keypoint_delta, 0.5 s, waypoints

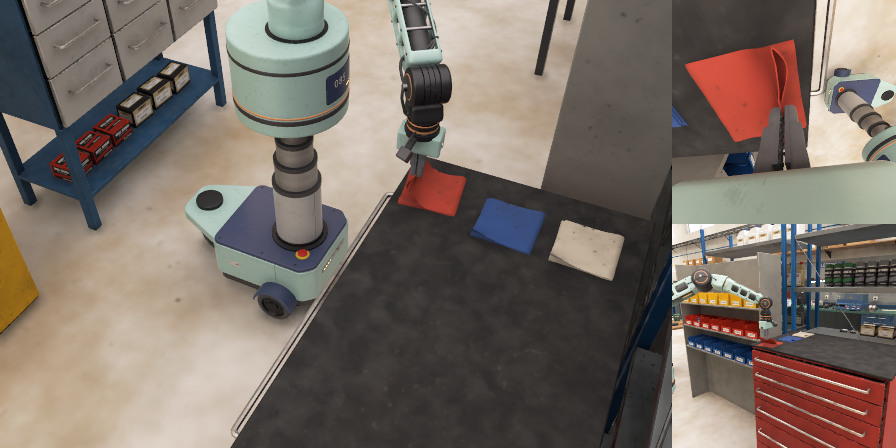R 157 985 1147, -2 100 1, -94 -3 33, 2. Camera 2025, -1 70 72, 100 1 0

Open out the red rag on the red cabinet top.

R570346478553489477563498476
